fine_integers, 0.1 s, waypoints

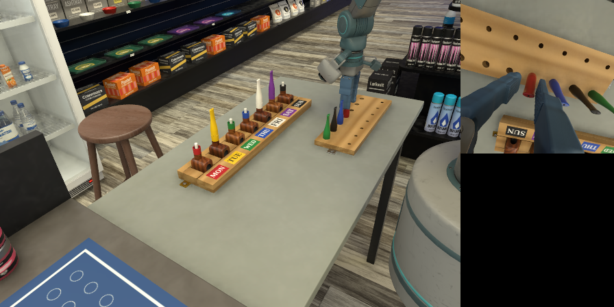R 521 -217 65, 0 1 -100, -29 96 1, 31. Base. Camera -75 642 559, 69 -47 -55, -60 -80 -8
52114,-21714,6544,4524,-31065,-98,3057,0,0,0

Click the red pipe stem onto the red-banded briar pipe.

52083,-21712,5916,4507,-31078,-214,3057,59,-6,-1
